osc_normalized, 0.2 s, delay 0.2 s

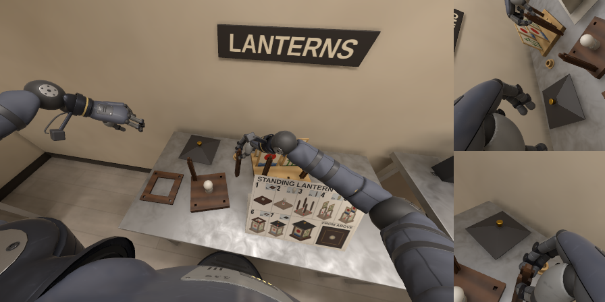R 525 46 265, -14 42 -90, 93 36 2, 15, tips 15 30 124, 24 60 125, 6 59 126, -10 41 58, -20 38 54. L 475 467 371, 40 12 -91, -29 96 0, 50, tips 15 -14 124, 23 -80 125, 6 -79 125, -10 -40 66, -21 -39 60. Base. Head 12 50. Camera 125 16 764, 62 13 -77, 21 -98 0

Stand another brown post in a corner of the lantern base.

[0.019, 0.190, -0.104, 0.000, 0.000, 0.000, 1.00, 0.000, 0.000, 0.000, 0.000, 0.000, 0.000, 0.000, 0.000, 0.000, 0.000, 0.000, 0.000, 0.000, 0.000, 0.000, 0.000, 0.000, 0.000, 0.000, 0.000, 0.000, -0.04, 0.000, 0.000, 0.000, 0.000, 0.000, 0.000, 0.000, 0.000, 0.000, 0.000, 0.000, 0.000, 0.000, 0.000, 0.000, 0.000, 0.000, 0.000, 0.000, 0.000]
